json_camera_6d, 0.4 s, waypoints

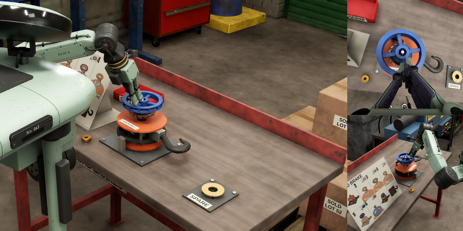R -123 -57 1858, 30 69 66, 83 16 -54, 0. Base. Camera 1009, 5 -89 -46
{"arm": {"position": [-0.123, -0.057, 1.858], "rotation": [0.477, -0.708, 0.521, 0.826, 0.158, -0.542], "gripper": 0.000}, "base": [0.000, 0.000, 0.000]}

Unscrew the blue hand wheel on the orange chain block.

{"arm": {"position": [-0.059, -0.051, 1.866], "rotation": [0.477, -0.703, 0.527, 0.825, 0.153, -0.543], "gripper": 0.000}, "base": [0.000, 0.000, -0.001]}
